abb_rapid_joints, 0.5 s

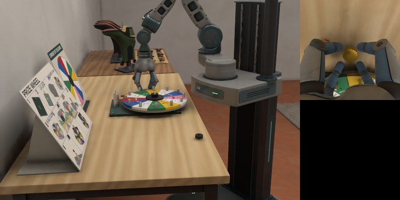R joints 114 -79 24 124 0 32 -146, 252 -338 38, 0 0 -100, -35 94 0, 53, tips 0 -36 158, 36 0 157, 0 36 158, -36 0 157. Torso joints 586. Base. Camera 1230 1215 552, -52 -80 -30, -83 55 -3
MoveAbsJ [114.4,-78.7,23.7,124.3,0.0,32.0,-145.9], vmax, fine, tool0;
g_MoveTo 53.0;
Set_thumb [0.0,-36.0,157.6];
Set_index [35.6,0.0,157.5];
Set_middle [0.0,36.0,157.6];
Set_ring [-35.9,0.0,157.4];
Set_torso [586.4];
Set_base [0.0,0.0,0.0];

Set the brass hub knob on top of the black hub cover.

MoveAbsJ [114.2,-78.5,25.4,124.6,0.0,29.8,-145.9], vmax, fine, tool0;
g_MoveTo 51.3;
Set_thumb [0.0,-33.4,157.6];
Set_index [33.2,0.0,157.5];
Set_middle [0.0,33.6,157.6];
Set_ring [-33.5,0.0,157.4];
Set_base [0.1,0.0,0.0];
